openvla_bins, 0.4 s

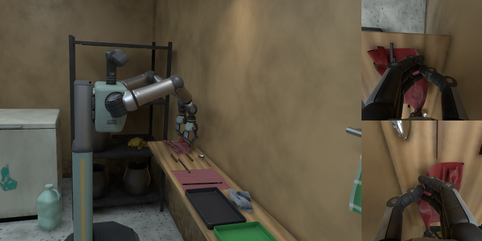R 70 151 2105, -1 97 24, -96 5 -27, 0, tips 0 -5 143, 23 2 144, 0 11 147, -23 3 144. L 11 103 2295, -1 97 24, 96 -6 26, 0, tips 0 6 143, 23 -3 144, 0 -11 147, -23 -2 144. Base. Camera 691, 6 -97 -23

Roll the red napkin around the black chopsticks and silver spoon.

93 124 116 126 126 136 1 128 128 128 128 128 128 128 128 128 128 128 128 92 123 115 125 126 135 0 128 128 128 128 128 128 128 128 128 128 128 128 128 128 128
